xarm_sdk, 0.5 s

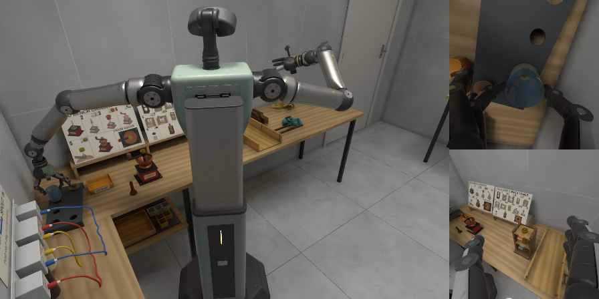R 522 -339 568, 51 79 -34, 85 -52 6, 126, tips 0 -75 145, 23 74 147, 0 74 147, -23 74 147. L 130 839 121, -1 -1 -100, -57 82 0, 52, tips 0 36 145, 23 -83 142, 0 -33 146, -23 -83 143. Base. Camera -1017 11 997, 85 -4 -52, -6 -100 -3
right.set_servo_cartesian([521.8, -339.4, 568.3, 170.2, -69.5, 67.7])
right.set_gripper_position(850)
right.move_thumb(0.0, -75.3, 145.1)
right.move_index(23.0, 73.7, 146.7)
right.move_middle(0.0, 73.7, 146.7)
right.move_ring(-23.0, 73.7, 146.7)
left.set_servo_cartesian([130.1, 838.5, 120.9, -179.8, -0.5, -145.4])
left.set_gripper_position(350)
left.move_thumb(0.0, 36.3, 144.7)
left.move_index(23.0, -83.0, 142.0)
left.move_middle(0.0, -33.2, 146.5)
left.move_ring(-23.0, -82.9, 142.5)
base.move(0.0, 0.0, 0.0)

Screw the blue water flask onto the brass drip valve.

right.set_servo_cartesian([521.9, -339.2, 568.3, 170.3, -69.6, 67.7])
right.move_index(23.0, 73.6, 146.8)
right.move_middle(0.0, 73.6, 146.8)
right.move_ring(-23.0, 73.6, 146.8)
left.set_servo_cartesian([128.4, 838.4, 138.6, -179.9, -0.5, -145.4])
left.set_gripper_position(252)
left.move_thumb(0.0, 25.4, 142.8)
left.move_index(23.0, -77.6, 144.7)
left.move_middle(0.0, -18.2, 143.5)
left.move_ring(-23.0, -77.9, 145.5)
base.move(-0.1, 0.0, 0.0)
